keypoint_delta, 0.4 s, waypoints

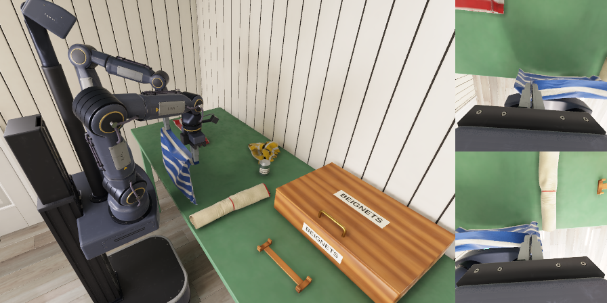R -128 539 785, 0 100 1, 53 1 -85, 3. L -292 540 1047, 0 100 0, 53 0 -85, 3. Base. Camera 794, 0 55 84, 100 1 0

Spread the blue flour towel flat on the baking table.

R493513509498501503503501496 L493513509502499496498499503 B500500500
